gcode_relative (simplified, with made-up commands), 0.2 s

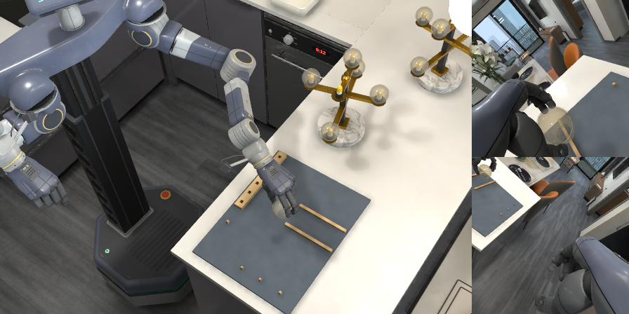R 342 -373 411, 0 0 -100, 99 15 0, 24, tips 15 20 125, 15 74 126, 6 44 75, -10 40 66, -21 40 59. L 703 67 161, 30 -5 -95, -94 17 -30, 54, tips 15 -12 124, 23 -80 125, 6 -81 125, -10 -42 56, -22 -42 51. Base. Camera 1264 -625 1614, -43 41 -80, 76 65 -8

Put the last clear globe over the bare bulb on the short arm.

T1 G91 G1 X0.0 Y0.0 Z0.0 A0.0 B0.0 C0.0 S23.8
T2 G91 G1 X-8.6 Y41.1 Z23.7 A0.0 B-0.2 C0.6 S39.5
